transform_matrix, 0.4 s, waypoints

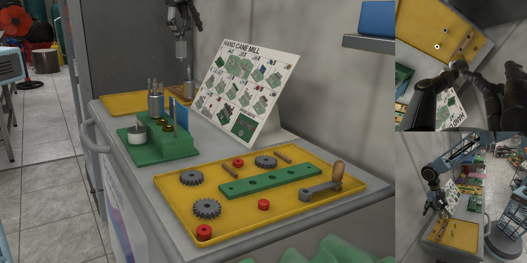R 797 -327 1145, 8 -2 -100, 95 -30 8, 5, tips 0 -16 175, 30 103 173, 0 12 178, -30 102 173. Base. Camera -493 -784 1286, 88 26 -39, 29 -96 0
matrix: 0.302 0.950 0.076 0.797 0.953 -0.301 -0.024 -0.327 0.000 0.080 -0.997 1.145; gripper: 0.005; thumb: 0.000 -0.016 0.175; index: 0.030 0.103 0.173; middle: 0.000 0.012 0.178; ring: -0.030 0.102 0.173
base: 0.000 0.000 0.000

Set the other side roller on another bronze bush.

matrix: 0.300 0.951 0.071 0.712 0.954 -0.300 -0.022 -0.350 0.000 0.074 -0.997 1.174; gripper: 0.000; thumb: 0.000 0.008 0.163; index: 0.030 0.102 0.172; middle: 0.000 -0.023 0.156; ring: -0.030 0.098 0.175
